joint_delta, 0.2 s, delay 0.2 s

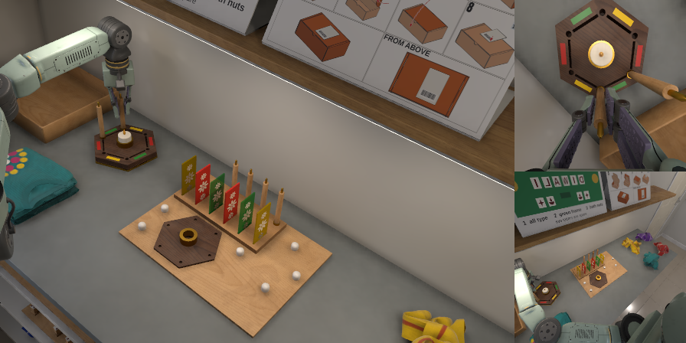R joints -56 102 89 62 80 96 121, 809 270 100, 0 0 -100, -80 60 0, 18. Torso joints 609. Base. Camera -29 -775 1025, 63 41 -66, 61 -79 9

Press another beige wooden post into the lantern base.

R502507496494496508503508 B500500500
